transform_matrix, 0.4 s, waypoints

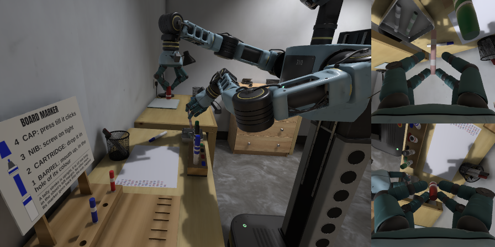R 568 -15 291, 0 0 -100, 92 38 0, 16, tips 19 -16 109, 19 16 109, -19 15 130, -19 -14 129. L 480 -125 164, 57 -35 -75, 57 82 5, 30, tips 19 23 131, 19 -23 131, -19 -12 128, -19 12 128. Base. Camera 490 722 415, 1 -94 -34, -100 -3 4
right matrix: -0.380 0.925 0.000 0.568 0.925 0.380 0.000 -0.015 0.000 0.000 -1.000 0.291; gripper: 0.016; thumb: 0.019 -0.016 0.109; index: 0.019 0.016 0.109; middle: -0.019 0.015 0.130; ring: -0.019 -0.014 0.129
left matrix: -0.593 0.573 0.567 0.480 0.455 0.818 -0.351 -0.125 -0.664 0.050 -0.746 0.164; gripper: 0.030; thumb: 0.019 0.023 0.131; index: 0.019 -0.023 0.131; middle: -0.019 -0.012 0.128; ring: -0.019 0.012 0.128
base: 0.000 0.000 0.000

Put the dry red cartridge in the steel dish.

right middle: -0.019 0.000 0.123; ring: -0.019 0.000 0.122
left matrix: -0.531 0.757 0.380 0.449 0.621 0.653 -0.433 -0.171 -0.576 0.006 -0.818 0.122; middle: -0.019 -0.006 0.126; ring: -0.019 0.006 0.126
